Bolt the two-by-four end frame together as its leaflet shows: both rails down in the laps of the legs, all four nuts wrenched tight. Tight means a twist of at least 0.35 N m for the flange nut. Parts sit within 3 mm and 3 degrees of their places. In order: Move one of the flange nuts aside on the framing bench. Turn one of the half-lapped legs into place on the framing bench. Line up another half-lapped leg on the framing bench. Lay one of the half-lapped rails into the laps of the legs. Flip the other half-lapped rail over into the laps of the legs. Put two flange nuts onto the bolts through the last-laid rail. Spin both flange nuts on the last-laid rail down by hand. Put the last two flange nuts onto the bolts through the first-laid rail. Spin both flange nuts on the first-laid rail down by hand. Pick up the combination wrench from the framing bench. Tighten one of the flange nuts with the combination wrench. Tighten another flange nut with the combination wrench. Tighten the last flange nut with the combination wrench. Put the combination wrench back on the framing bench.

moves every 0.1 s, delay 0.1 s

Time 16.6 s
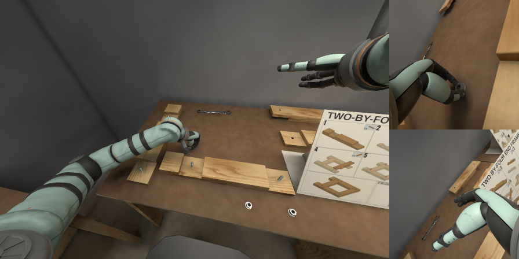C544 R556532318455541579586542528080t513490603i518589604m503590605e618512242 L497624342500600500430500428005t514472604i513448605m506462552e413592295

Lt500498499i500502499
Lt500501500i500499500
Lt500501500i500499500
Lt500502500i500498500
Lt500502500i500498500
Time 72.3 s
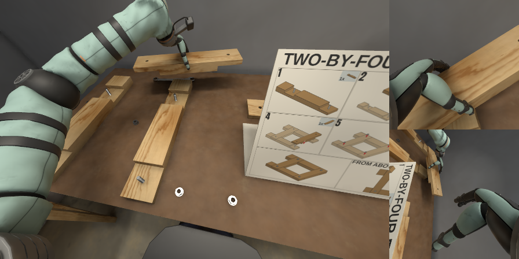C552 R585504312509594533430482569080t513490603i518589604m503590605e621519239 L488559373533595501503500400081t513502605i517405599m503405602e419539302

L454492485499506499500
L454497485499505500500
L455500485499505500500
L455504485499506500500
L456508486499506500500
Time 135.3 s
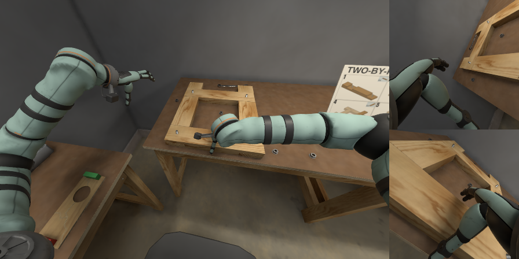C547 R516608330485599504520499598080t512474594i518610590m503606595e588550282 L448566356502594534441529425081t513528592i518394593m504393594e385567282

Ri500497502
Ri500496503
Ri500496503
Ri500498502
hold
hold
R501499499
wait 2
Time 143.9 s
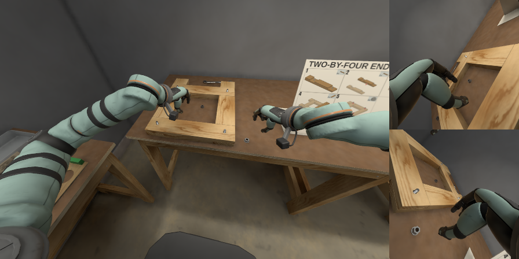C547 R559586329500595532458471586025t513511605i513562605m505537562e623535249 L491578347513594532448534422022t513485605i513438606m505463562e403569298

R545510500489482495500t500505500m500500501 L544511490499500496500t500498500i500503500m501500500
R540511502487484496500t500508499i500496499m500500499e502504498 L540511491499500496500i499497500m500500501
R535513502487485497500t499503500i499502500m500501500e501518505 L541510491498500497500i499494501
R530519500487485499500e500521510 L545511491496500499500
R523520499489488500500m500500501e498519512 L548511490494500501500
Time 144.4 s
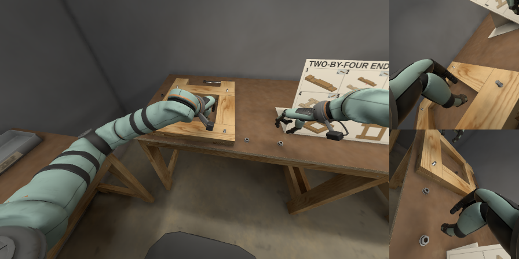C547 R582593329500599510431493572016t513519604i513558605m505537562e626533242 L516584342518594528450534420018t513482604i513439605m505463562e424577304

R515519498492492500500t500499500i500502500 L549511490493500503500
R507515498496496499500 L548511490491499506500
R501509499 L547511490489499507500
R498504499 L543513491489500507500
R498500499 L537516493489500507500
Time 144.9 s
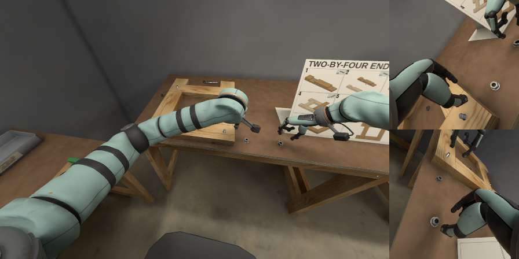C547 R588602329500600500424499565019t513517604i513561605m505537563e625540246 L540592337510599514449517416018t513482605i513439605m505463563e453575306

L527517495492499506500
L516517496495499504500
L507514498497500501500
L502509499
L499505499
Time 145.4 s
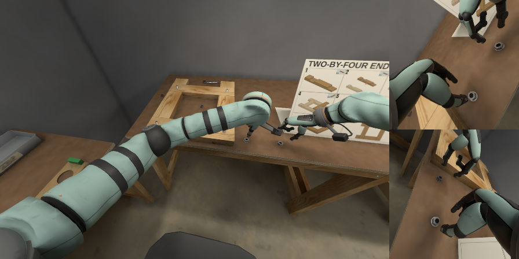C547 R588603329500600501424500565019t513517604i513561605m505537563e624540247 L554601335499600500449500414018t513482605i513439605m505463563e469573303

hold
R499499499
hold
hold
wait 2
R497497499 L497498500
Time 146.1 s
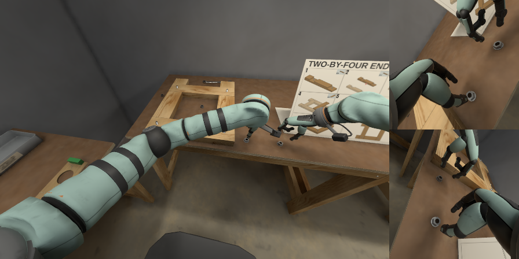C547 R588603329500600501424500565019t513517604i513561605m505537563e625541247 L554603335500600500449500414018t513482605i513439605m505463563e469574302

hold
hold
hold
R499502499500499500500 L498502499
R498506499500498500500 L498506498500499500500
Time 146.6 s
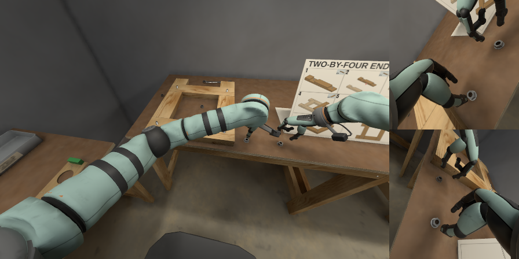C547 R588603329500600501424500565019t513517604i513561605m505537563e625540247 L554603335500600500449500414018t513482605i513439605m505463563e469574302

R498512499500497500500 L498511498500498500500
R499516498500496500500 L498516499500498500500
R499516498500496500500 L498516499
R498513498 L498513498500499500500
R498508498 L498508498
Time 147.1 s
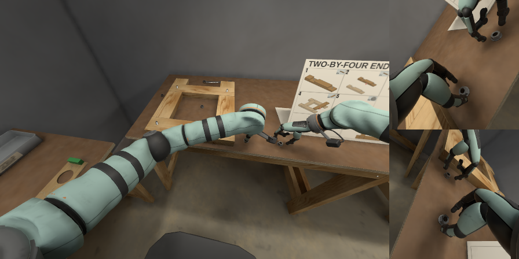C547 R587611328500600500420499560019t513517604i513561605m505537563e624545248 L553611334500600500451500413018t513482605i513439605m505463563e468578301

R499504499 L498504499
hold
L499499499
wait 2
Rt500503500i500498500 Lt500496500i500502500
Rt500505500i500496500 Lt500494500i500504500
Ri500496500
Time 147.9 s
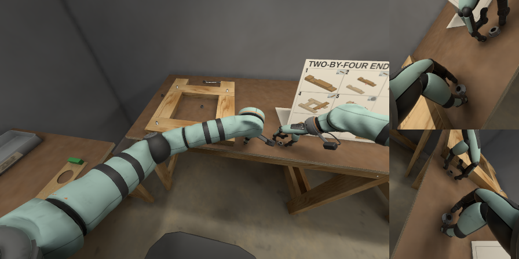C547 R588613328500600500420499560019t513518604i513561605m505537563e624547249 L553613334500600500451500413018t513482605i513439605m505463563e468579300

Rt500504500i500496500 Lt500495500i500505500
Rt500504500i500496500 Lt500496500i500505500
Rt500504500i500496500 Lt500496500i500505500
Rt500504500i500496500 Lt500496500i500505500
Rt500504500i500496500 Lt499495500i500505500
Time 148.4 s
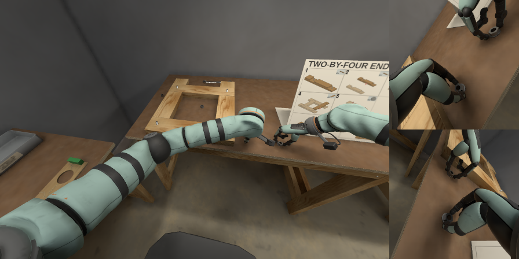C547 R588613328500600500420500560010t513523604i513556605m505537562e624547249 L553613334500600500451500413009t513475605i513444605m505463563e468579301

Rt500504500i500496500 Lt499500500i500503500
Rt500501500i500499500 Lt501496498i501505498m500500499
Rt501505498i501495498m500500499 Lt501492497i501509497m500500497
Rt501509497i502491497m500500497 Lt501490497i501510497
Lm500500497
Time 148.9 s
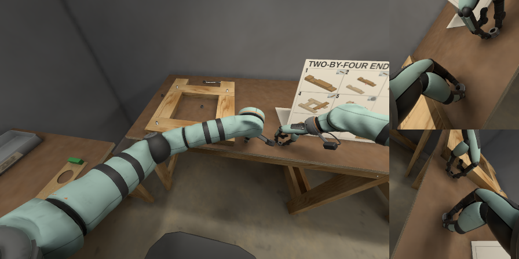C547 R588613328500600500420499560006t513526605i513553605m505537562e624547249 L553613334500600500451500413005t513473604i513447605m505463562e468579301

Rm500500497 Lm500500497
Rm500500497
Lm500500497
Rm500500497
hold
Lm500500498e498487506
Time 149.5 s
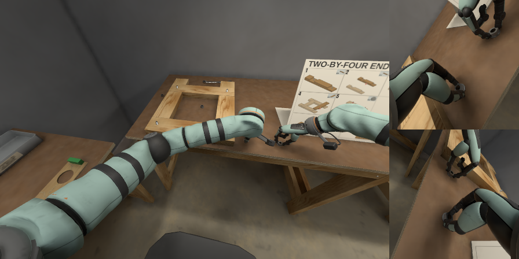C547 R588613328500600500420499560005t513527604i514552605m505537557e624547249 L553613334500600500451500413005t513472604i513447605m505463556e468579301

Rm500500498 Le497476511
Le498474510
Lm500500498e499478507
Rm500501498
hold
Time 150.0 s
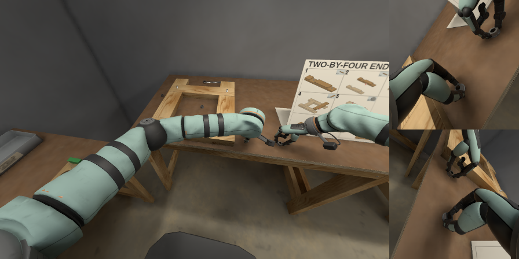C547 R588614329500600500420499560005t513527604i514552605m505537554e624547249 L553614335500600500451500413005t513473604i513448605m505463554e467569305

hold
R498494499 L499495499
R498489499 L499490499
R499481499 L499482499
R499473499500499500500 L498475499
